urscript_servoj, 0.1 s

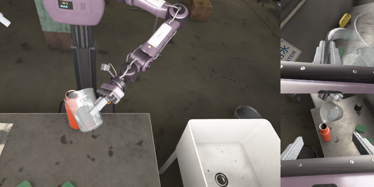R joints 122 67 -91 101 -70 45 -110, 497 -184 541, 17 72 -68, 97 -24 -1, 110. L joints 83 59 -102 101 0 -1 44, 654 110 343, 70 -65 -30, -66 -44 -61, 10. Torso joints 887. Camera 1054 153 944, -62 18 -76, 10 98 15
servoj([2.1246, 1.1621, -1.5910, 1.7668, -1.2137, 0.7814, -1.9149]) # right
rq_move(0) # right
servoj([1.4532, 1.0217, -1.7801, 1.7652, -0.0051, -0.0214, 0.7596]) # left
rq_move(233) # left
set_torso([0.887])

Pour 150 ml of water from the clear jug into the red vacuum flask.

servoj([2.1250, 1.1644, -1.5900, 1.7702, -1.2136, 0.7812, -1.9136]) # right
servoj([1.4138, 1.0572, -1.7639, 1.7616, -0.0136, -0.0212, 0.8613]) # left
rq_move(255) # left
